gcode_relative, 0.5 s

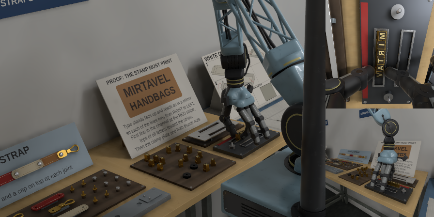R 564 -291 33, -5 -1 -100, -100 -8 5, 17, tips 0 -21 175, 30 100 174, 0 19 178, -30 99 174. Base. Camera -606 1072 809, 71 -61 -35, -67 -74 -6

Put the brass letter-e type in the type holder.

G91 G1 X-0.7 Y0.7 Z13.4 A0.0 B0.0 C0.3 S21.4
M100 (thumb) 0.0 1.2 -0.1
M100 (index) 0.0 16.2 -12.7
M100 (middle) 0.0 -0.9 -0.3
M100 (ring) 0.0 16.8 -11.6
